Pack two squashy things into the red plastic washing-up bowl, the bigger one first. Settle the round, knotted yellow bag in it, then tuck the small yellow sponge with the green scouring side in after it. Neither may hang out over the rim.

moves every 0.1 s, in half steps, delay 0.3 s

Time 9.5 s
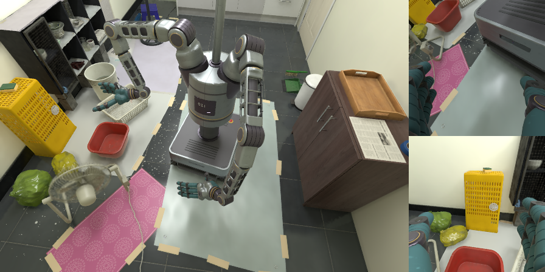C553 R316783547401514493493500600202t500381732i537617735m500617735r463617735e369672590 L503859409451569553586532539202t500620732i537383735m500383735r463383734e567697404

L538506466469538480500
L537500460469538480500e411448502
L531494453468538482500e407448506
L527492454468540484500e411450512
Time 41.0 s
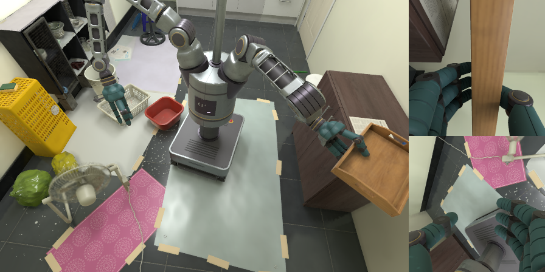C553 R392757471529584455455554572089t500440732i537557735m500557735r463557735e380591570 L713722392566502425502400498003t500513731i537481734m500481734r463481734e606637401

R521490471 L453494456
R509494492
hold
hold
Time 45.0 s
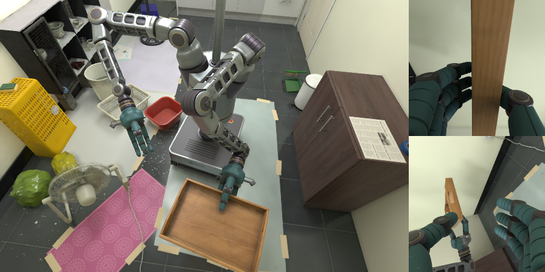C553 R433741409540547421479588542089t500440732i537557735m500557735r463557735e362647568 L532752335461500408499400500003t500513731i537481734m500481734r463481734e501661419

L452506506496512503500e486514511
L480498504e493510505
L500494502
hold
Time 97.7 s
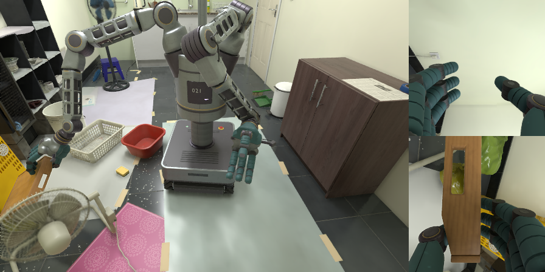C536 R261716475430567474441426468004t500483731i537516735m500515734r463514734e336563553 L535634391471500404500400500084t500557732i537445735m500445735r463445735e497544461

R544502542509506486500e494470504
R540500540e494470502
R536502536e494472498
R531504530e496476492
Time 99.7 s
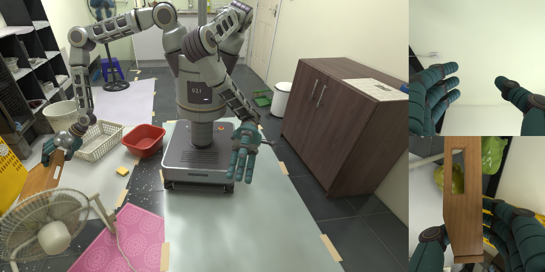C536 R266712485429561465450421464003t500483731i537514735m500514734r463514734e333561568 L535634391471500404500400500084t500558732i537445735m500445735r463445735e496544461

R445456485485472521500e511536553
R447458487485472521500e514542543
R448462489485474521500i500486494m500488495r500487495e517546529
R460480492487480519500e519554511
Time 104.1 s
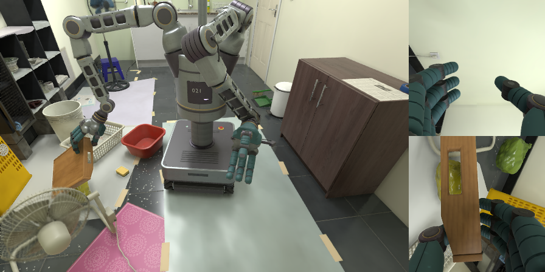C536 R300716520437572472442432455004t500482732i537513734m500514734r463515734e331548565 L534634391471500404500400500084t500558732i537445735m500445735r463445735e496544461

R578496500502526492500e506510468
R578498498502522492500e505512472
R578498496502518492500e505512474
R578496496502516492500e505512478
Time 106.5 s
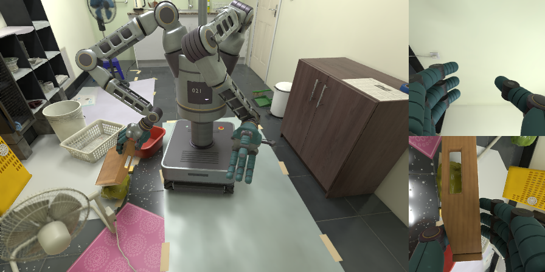C536 R369716519431573499429433481004t500483732i537513735m500514734r463515734e346583541 L535634391471500404500400500084t500558732i537445735m500445735r463445735e496544461

R470442495498500502500e469444517
R464434496500500504500e469438511
R460428498500498504500e469430513
R454426504498496504500e467420518
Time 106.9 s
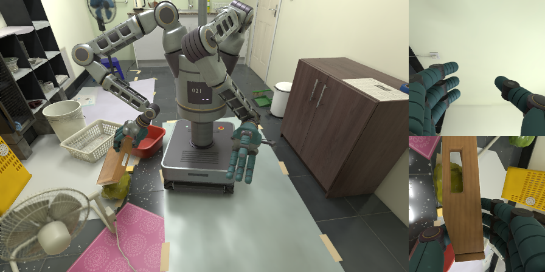C536 R363707518432573498428433481004t500483732i537514736m500514734r463515734e342574543 L535634391471500404500400500084t500558732i537445735m500445735r463445735e496544461

R445422511498492504500i500489495e465404528
R437422515500488502500e464388538
R431420519500486498500e470368549 Le500500498
R429422523498484496500e477356557
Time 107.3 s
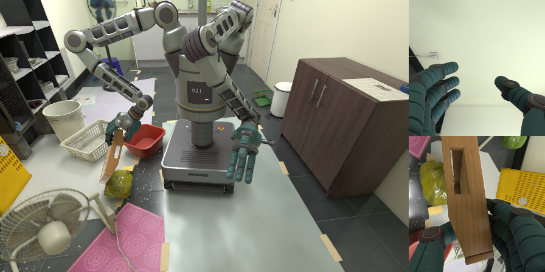C536 R354694519432573495429433479004t500483731i537515736m500515734r463515735e335557548 L534634391471500404500400500084t500558732i537445735m500445735r463445735e496544461

R429422525498482498500e487352559
R427420522498482498500
R429426525498484496500i500486494m500487495e511356565
R423416522498484498500e521352565
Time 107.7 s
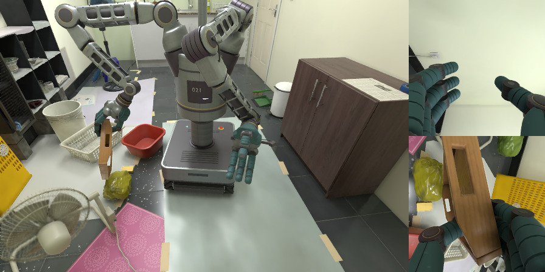C536 R340679523437576486429436471004t500484731i537516736m500517735r463516735e330526560 L534633391471499404500400501084t500558732i537445735m500445735r463445735e497543461

R425418526498484496500e531356566
R423416524498484498500e541362558
R423416524498482496500e551372555
R423416524496482496500e556386553
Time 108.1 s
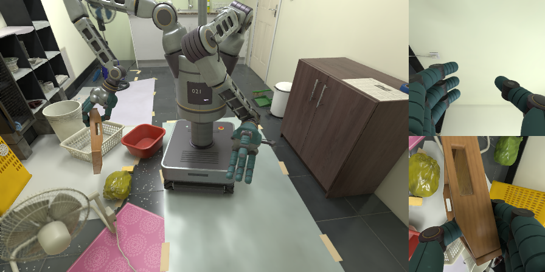C536 R324664527444580478430440462004t500484731i537516736m500516735r463516735e335495574 L535634391471500404500400500084t500558732i537445735m500445735r463445735e496544461

R423416524496484496500e556402553
R427422524496484498500e552422551
R437430523498486498500e544442546
R449440520498490500500e532462544
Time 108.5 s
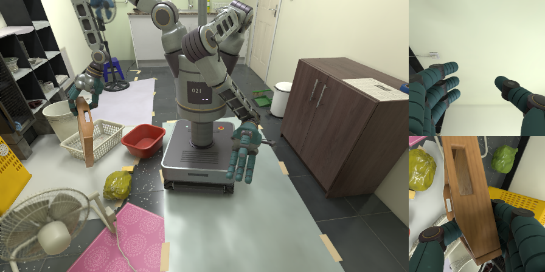C536 R307646533453583470432444452004t500484731i537516736m500516735r463516735e347469586 L535634391471500404500400500084t500558732i537445735m500445735r463445735e497544461

R467460512496494502500e517484529
Re503500514
Re496506504
Re496506502
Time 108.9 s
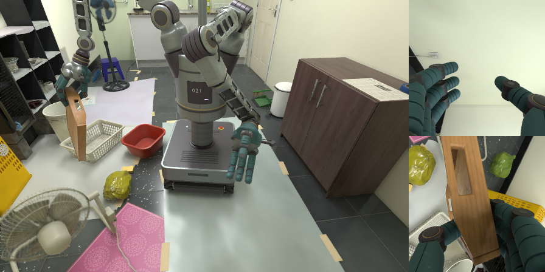C536 R298638536458584466434446447004t500484731i537516736m500516735r463516735e355459594 L535634391471500404500400500084t500558732i537445735m500445735r463445735e497544461

R502492500500502502500e496504502
Rt500519492i500486494r500486494
R502490502498500500500
hold
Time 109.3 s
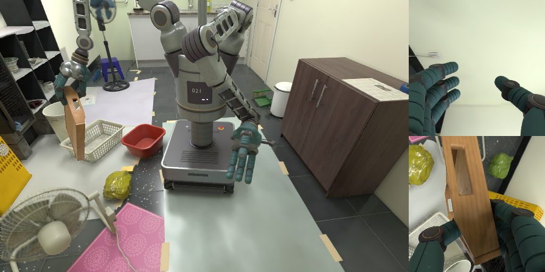C536 R298638536457584466435445448004t500484731i537515736m500516735r463516735e355460594 L534634391471500404500400500084t500558732i537445735m500445735r463445735e496544461

hold
hold
R502492500
R502490498500500500500
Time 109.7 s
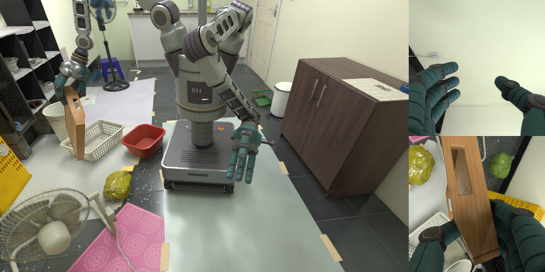C536 R298638536457584466434446448004t500484731i537515736m500516735r463516735e355460595 L535634391471500404500400500084t500558732i537445735m500445735r463445735e497544461

R507486488500500496500
R511480473498500490500
R520472453499500482500
R527462435499502476500
R534448422501504470500
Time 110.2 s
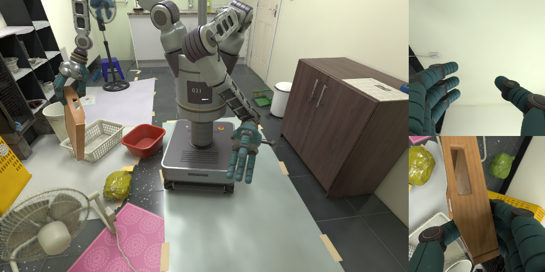C536 R298637534460585466433447447004t500483731i537515736m500516735r463515735e356458593 L535634391471500404500400500084t500558732i537445735m500445735r463445735e497544461

R538440422506504468500
R533436436507506472500
R528438453509506478500e531472441
R526434463513508481500e528476459
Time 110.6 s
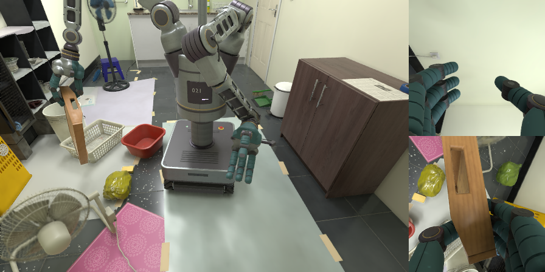C536 R304630520476592468423462449004t500483731i537515736m500515735r463515734e361450582 L534634391471500404500400500084t500558732i537445735m500445735r463445735e497544461

R528416469519512483500m500490495r500489495e534474466 L502496502
R529400471523516483500e538470464
R533394472525518483500e534474464
R536402466523520483500m500491496r500491496e520488465
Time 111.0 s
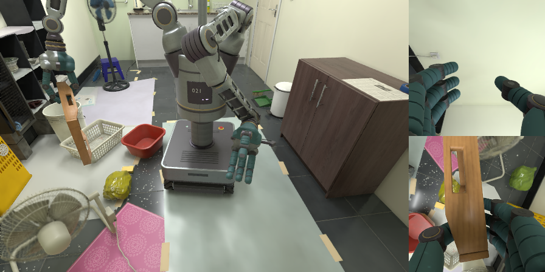C536 R311618510491597478415481451003t500482732i537514735m500514734r463514734e369443572 L535634391471500404500400500084t500558732i537445735m500445735r463445735e497544461

R540422456519524481500
R545444442513526479500
R550464426507526474500
R556476415503528472500
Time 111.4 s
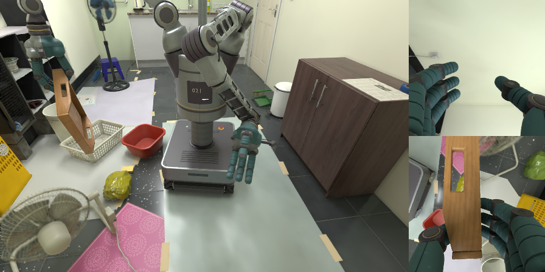C536 R319597502502600497406501465003t500482732i537514735m500514734r463513733e376438565 L534634391471500404500400500084t500558732i537445735m500445735r463445735e496544461

R558482413501528472500
R558480413499530474500
R558480413499530474500
R560480413499530474500
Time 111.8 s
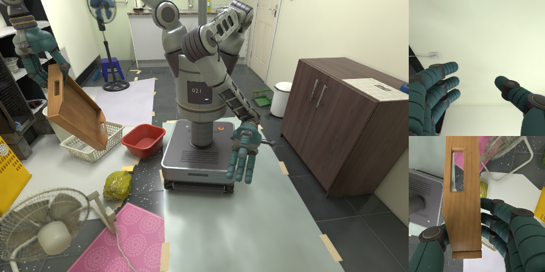C536 R329593487517599500403517483003t500482732i537514735m500514734r463513733e371444557 L534634391471500404500400500084t500558732i537445735m500445735r463445735e496543461

R560484415499528472500
R560484417497528472500
R564488419495526474500t500521490i500487494r500491497
R570494423493522476500
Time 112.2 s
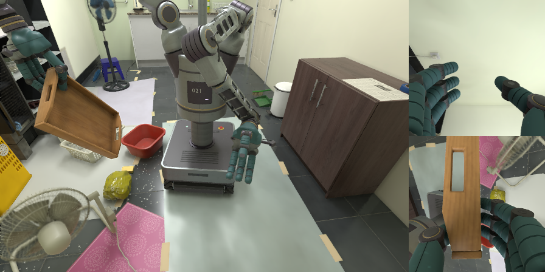C536 R343590465535594495407535507004t500482732i537514735m500514734r463514733e366450548 L535634391471500404500400500084t500558732i537445735m500445735r463445735e496543461

R580502430491518476500
R573506441491514480500
R544502470493508486500
hold
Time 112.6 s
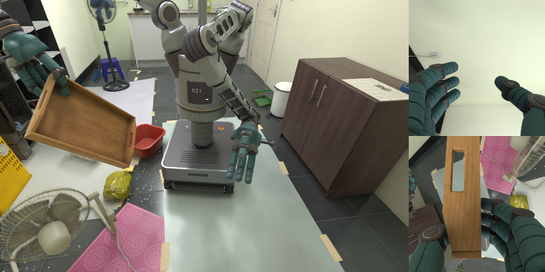C536 R356589450546588488414548520003t500483732i537515735m500514734r463514734e364455542 L534634391471500404500400500084t500558732i537445735m500445735r463445735e496543461

hold
R500492504
R502492502498500494500
R502494500498500492500
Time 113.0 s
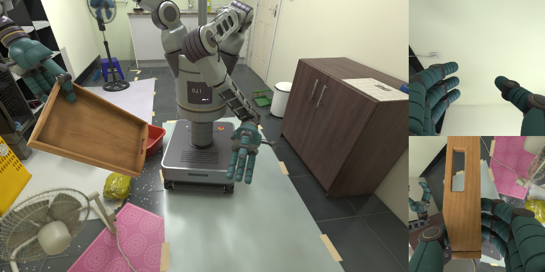C536 R363591443550585483419553523003t500483731i537515735m500515734r463514734e363456541 L534634391471500404500400500084t500558732i537445735m500445735r463445735e496543461

R527498483495504486500
R560506457493510480500 L502496502
R587512438491512478500i500485494m500489496r500490497e481536477
R591514434489512479500e481538477
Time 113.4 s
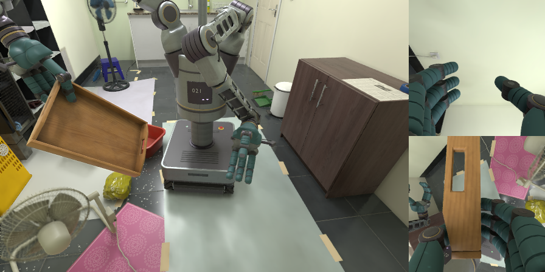C536 R365591442553583482420556523004t500483731i537515735m500515734r463515734e362458540 L535634391471500404500400500084t500558732i537445735m500445735r463445735e496544461

R589512436489512479500e479540479
R587508438489514477500e477544479
R587510436489514477500e473550479
R589512436489514477500e471556479
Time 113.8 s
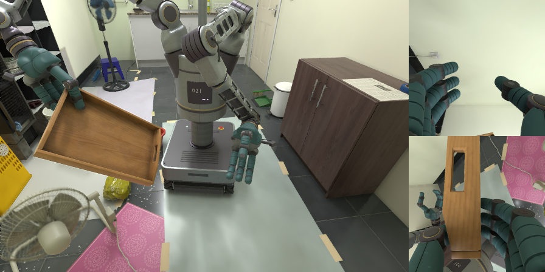C536 R384596427560575473429566527003t500483731i537515735m500515734r463515734e360463535 L534634391471500404500400500084t500558732i537445735m500445735r463445735e496543461

R589512436487514477500e471560477
R589512436487514477500e471566477
R587510436487514475500e469572476
R589512438487514475500e467580476
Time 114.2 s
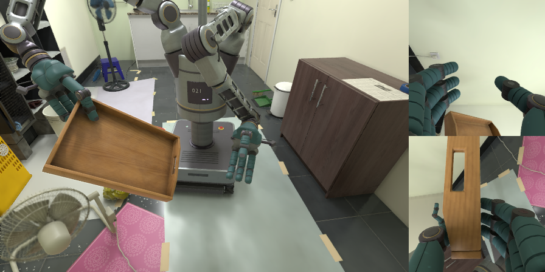C536 R400599415565568465439574529003t500484731i537515735m500515734r463515734e358471529 L535634391471500404500400500084t500558732i537445735m500445735r463445735e496543461

R589512438487512477500e463590478
R589514440487514477500e461604480
R587520446483514475500e452628490
R582530454479514473500e444656501
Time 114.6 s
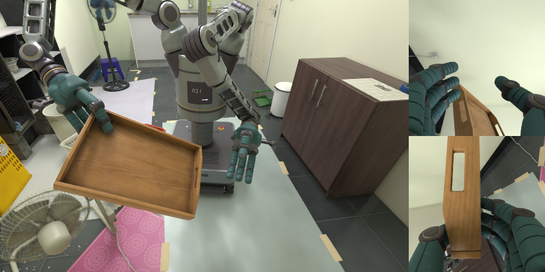C536 R421604398569556455453583530003t500484731i537515735m500515734r463515735e354483523 L535634391471500404500400500084t500558732i537445735m500445735r463445735e496543461

R574538468475514471500e443678509
R567540479473514471500e451688516
R561544485473514471500e461698522
R559544489473512471500e477702523
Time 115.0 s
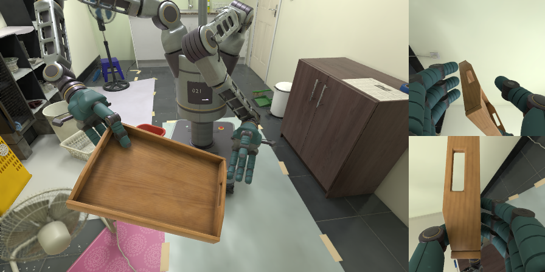C536 R438611387572542444467591525003t500484731i537515735m500515734r463515735e347506519 L535634391471500404500400500084t500558732i537445735m500445735r463445735e496543461

R559546489473512471500e495702520
R561548489471512471500e513696515
R565546487469514470500e534682500
R563546489471514473500e546664494
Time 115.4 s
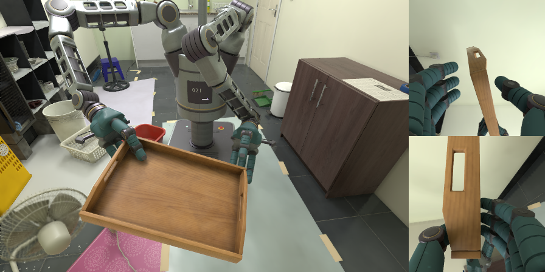C536 R449620383572524435481597515003t500484731i537516735m500515734r463515735e343540521 L535634391471500404500400500084t500558732i537445735m500445735r463445735e496544461

R557542491475512475500e552652499
R540528494481508479500t500519492i500484493e546618504
R522506499e528566505
hold
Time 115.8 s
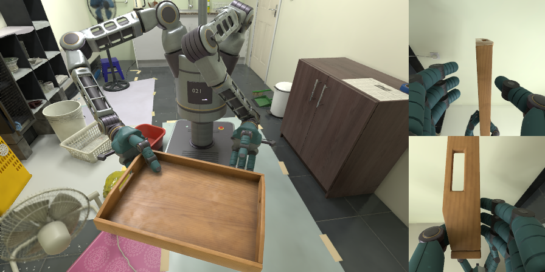C536 R463632379568500427498600499003t500484731i537516735m500516734r463516735e351571520 L535634391471500404500400500084t500558732i537445735m500445735r463445735e496543461

hold
hold
R504492502490500494500
hold
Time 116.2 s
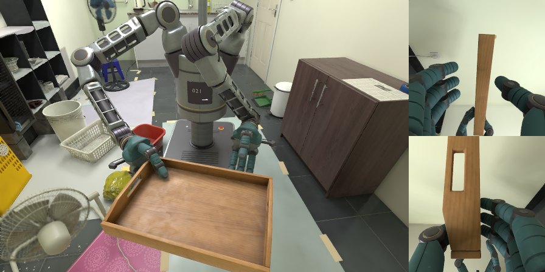C536 R465634379567497425501600497003t500484731i537516735m500516734r463516735e353577521 L535634391471500404500400500084t500558732i537445735m500445735r463445735e496543461

R512492501490502494500
R526490499490502494500
R550490500490504494500
R570492503490506496500
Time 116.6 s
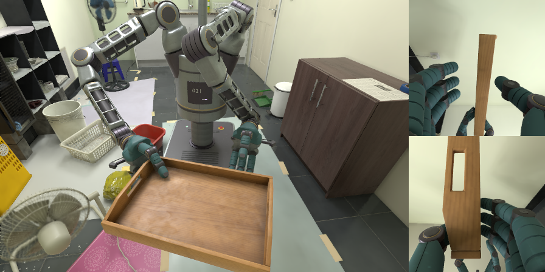C536 R466634379567496426501600495003t500484731i537516735m500516734r463516735e354578521 L535634391471500404500400500084t500558732i537445735m500445735r463445735e496543461

R584492506488508495500
R592490510488508495500
R583490518490508496500
R567492525492506496500e539566524
